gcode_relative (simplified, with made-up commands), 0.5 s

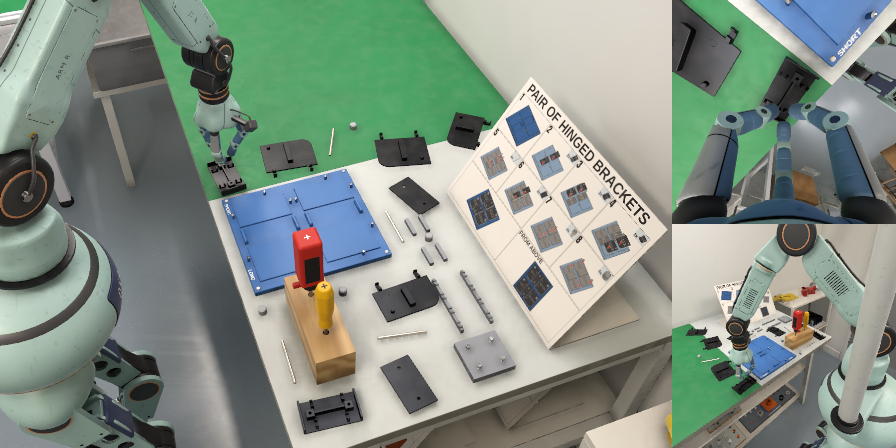R 362 253 872, 0 0 -100, -100 -9 1, 15, tips 0 -15 147, 13 7 146, -13 7 146. Base. Camera 194 -922 1927, 23 63 -74, 94 -34 -1

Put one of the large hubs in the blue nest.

G91 G1 X-4.4 Y-3.1 Z-41.1 A-0.2 B-0.5 C0.0 S14.7
